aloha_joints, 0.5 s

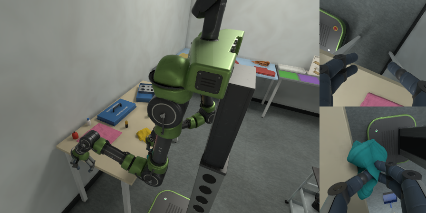R joints -47 -26 114 -27 -67 -124, 265 -70 52, -12 1 -99, -99 4 12, 0, tips 0 -4 145, 12 11 146, -12 11 146. L joints 6 0 108 -11 -70 -164, 518 283 162, 0 0 -100, 93 37 0, 50, tips 0 34 145, 12 -33 147, -12 -33 147. Torso joints 748. Base. Camera -83 687 1014, 32 -76 -56, -90 -42 6
[0.099, -0.005, 1.892, -0.189, -1.214, -2.857, 0.40, 0.000, 0.034, 0.145, 0.012, -0.033, 0.147, -0.012, -0.033, 0.147, -0.828, -0.461, 1.982, -0.472, -1.162, -2.161, 0.00, 0.000, -0.004, 0.145, 0.012, 0.011, 0.146, -0.012, 0.011, 0.146, 0.748, 0.000, 0.000, 0.000]

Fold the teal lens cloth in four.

[0.099, -0.006, 1.893, -0.189, -1.215, -2.857, 0.40, 0.000, 0.034, 0.145, 0.012, -0.034, 0.147, -0.012, -0.033, 0.147, -0.616, -0.316, 1.843, -0.307, -1.155, -2.411, 0.00, 0.000, 0.024, 0.125, 0.012, -0.012, 0.135, -0.012, -0.013, 0.134, 0.748, 0.000, 0.000, 0.000]
